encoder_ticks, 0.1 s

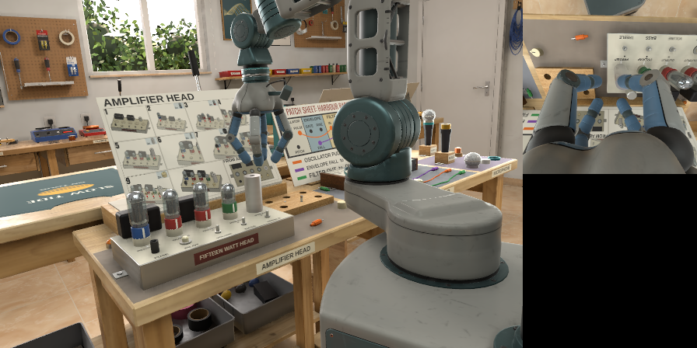R joints 41 -32 -9 120 -2 69 -35, 457 -147 164, 0 1 -100, 88 47 1, 44, tips 0 -31 158, 31 0 157, 0 31 157, -31 0 158. Torso joints 557. Base. Camera -30 525 306, 57 -79 -22, -82 -58 -7
2516,1684,1946,3411,2026,2834,1647,44,0,-31,158,31,0,157,0,31,157,-31,0,158,557,0,0,2048

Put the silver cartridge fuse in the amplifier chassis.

2568,1700,1982,3409,2037,2801,1558,44,0,-31,158,31,0,157,0,31,157,-31,0,157,557,0,0,2048
